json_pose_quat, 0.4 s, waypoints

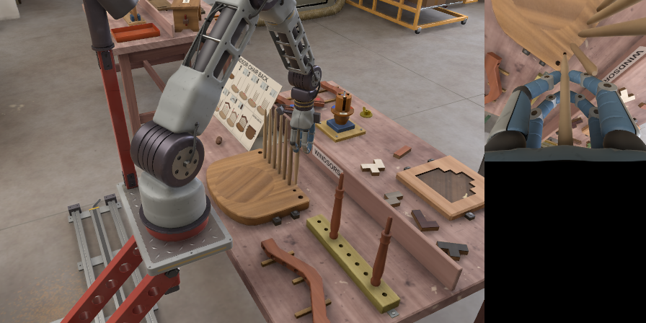R 667 192 224, 2 -2 -100, 77 64 0, 8, tips 18 -12 146, 18 12 146, -18 5 145, -18 -5 145. Base. Camera -4 -823 1012, 34 75 -57, 91 -42 -2
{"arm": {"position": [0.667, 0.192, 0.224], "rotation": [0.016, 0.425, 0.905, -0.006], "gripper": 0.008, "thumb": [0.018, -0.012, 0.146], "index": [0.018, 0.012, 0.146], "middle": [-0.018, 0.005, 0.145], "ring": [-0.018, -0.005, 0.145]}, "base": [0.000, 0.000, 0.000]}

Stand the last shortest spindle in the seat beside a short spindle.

{"arm": {"position": [0.667, 0.193, 0.203], "gripper": 0.000, "thumb": [0.018, 0.003, 0.139], "index": [0.018, -0.010, 0.135], "middle": [-0.018, -0.015, 0.134], "ring": [-0.018, 0.015, 0.134]}}
